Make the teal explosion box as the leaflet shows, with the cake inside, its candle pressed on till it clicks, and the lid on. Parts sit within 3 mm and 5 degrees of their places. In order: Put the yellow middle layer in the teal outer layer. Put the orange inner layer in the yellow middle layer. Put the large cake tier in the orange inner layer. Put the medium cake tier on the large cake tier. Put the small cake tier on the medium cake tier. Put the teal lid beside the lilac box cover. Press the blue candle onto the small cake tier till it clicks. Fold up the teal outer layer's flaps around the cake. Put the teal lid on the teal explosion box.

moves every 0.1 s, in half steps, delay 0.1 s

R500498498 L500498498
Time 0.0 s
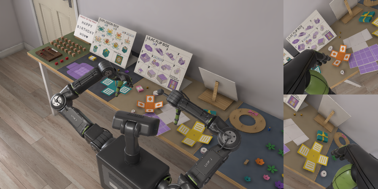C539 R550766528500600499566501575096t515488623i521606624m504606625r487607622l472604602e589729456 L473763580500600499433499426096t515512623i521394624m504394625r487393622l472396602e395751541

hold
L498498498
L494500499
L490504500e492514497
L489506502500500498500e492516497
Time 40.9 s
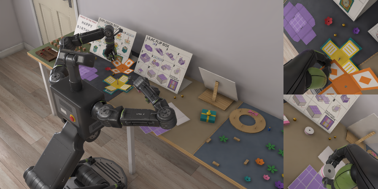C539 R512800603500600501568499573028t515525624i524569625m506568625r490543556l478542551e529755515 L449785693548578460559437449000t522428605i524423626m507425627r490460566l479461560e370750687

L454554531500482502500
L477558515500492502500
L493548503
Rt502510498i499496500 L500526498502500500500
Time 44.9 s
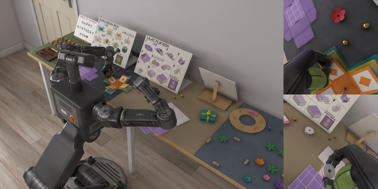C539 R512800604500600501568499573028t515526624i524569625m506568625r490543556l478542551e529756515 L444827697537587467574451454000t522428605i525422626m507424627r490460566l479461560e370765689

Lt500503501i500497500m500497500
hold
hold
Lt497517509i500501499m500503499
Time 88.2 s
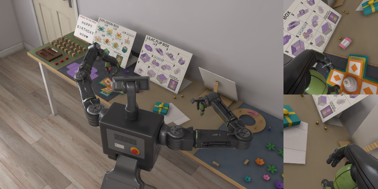C539 R597812587500600503499497600038t515520624i524573626m506573625r490540566l479539560e619769490 L447804684500600500401500484038t515480624i524427625m506426625r490460566l479461559e410766611

R604498460500526498500
R604498462502524498500
R604500462502524500500
R604500462500526500500
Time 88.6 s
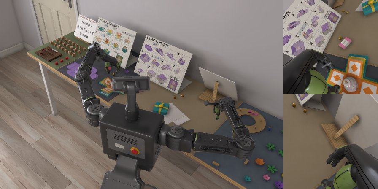C539 R620812579500600504518496598038t515520624i524573626m506573625r490540566l479539560e617770478 L447804684500600500401500484038t515480624i524427625m506426625r490460566l479461559e410766611

R605500467500526498500
R606500471500526498500
R607502477500524498500
R608502483502524498500
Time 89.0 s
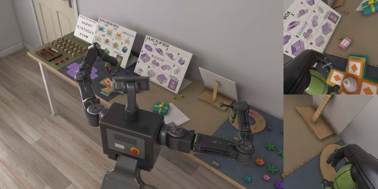C539 R644813574501600504536496593038t515520624i524573626m506573625r490540566l479539560e616770475 L447804684500600500401500484038t515480624i524427625m506426625r490460566l479461559e410766611

R607504491502524498500 L498498498
R608506496500524498500
R608506498500524498500e511500544
R610506498500524498500e510498552
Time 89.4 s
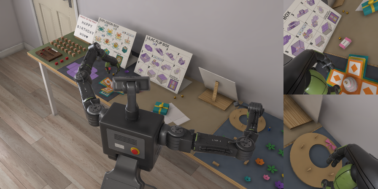C539 R665815573502600504551495586038t515520624i524573626m506573625r490540566l479539560e618770482 L447804684500600500401500484038t515480624i524427625m506426625r490460566l479461559e410766611

R608504499500524498500e510500560
R601504500500522498500e507502570
R581500499500518498500
R559500500501512496500
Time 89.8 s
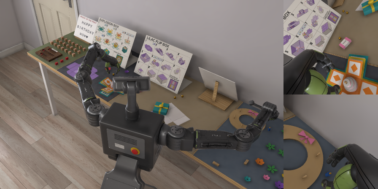C539 R689817573503600504565495576038t515520624i524573626m506573625r490540566l479539560e619770496 L447804684500600500401500484038t515480624i524427625m506426625r490460566l479461559e410766611

R528500501501506496500
R506496501
hold
R498496500
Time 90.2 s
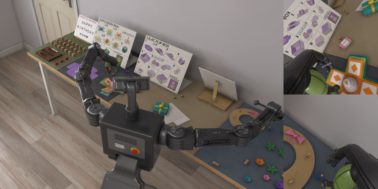C539 R691817573504600504566494575038t515520624i524573626m506573625r490540566l479539560e619771499 L447804684500600500401500484038t515480624i524427625m506426625r490460566l479461559e410766611

hold
R498502500t500504500i500495500m500495500
R502518498
R505536497t500504500i500495500
R505548497500502500500t500499500i500499500m501500500
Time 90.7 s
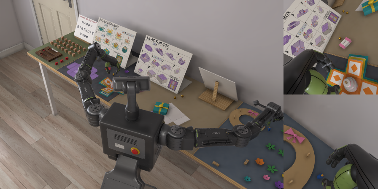C539 R692821573504600504566494575030t515524624i524569626m506569625r490540566l479539560e619772500 L447804684500600500401500484038t515480624i524427625m506426625r490460566l479461559e410766611

R505550497t500505499i499497499m500498499r500500499l500500499
R502540498t500502500i500499500m500499500r501500500l500501500
R500528498t500507499i500496499m500497499r500500499l500500499
R498512500t501512497i499493498m500494498r500500497l500500498
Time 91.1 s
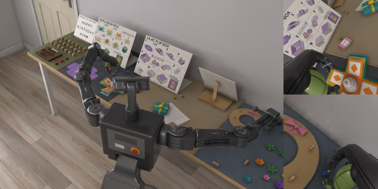C539 R693830573504600504567494574026t515527624i523567625m506568625r490540566l479539559e619776502 L447804684500600500401500484038t515480624i524427625m506426625r490460566l479461559e410766611

Rt500502500i500499500m500499500r500501500l501500500
Rt500496501i500503501m500502501r500500501l500500501
hold
Rr500500501l500500501
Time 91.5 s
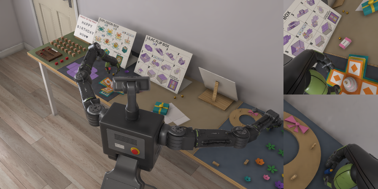C539 R693832573504600504567494574022t515529624i523565625m506567625r490540566l479539559e619776502 L447804684500600500401500484038t515480624i524427625m506426625r490460566l479461559e410766611

hold
hold
R496496499
hold
hold
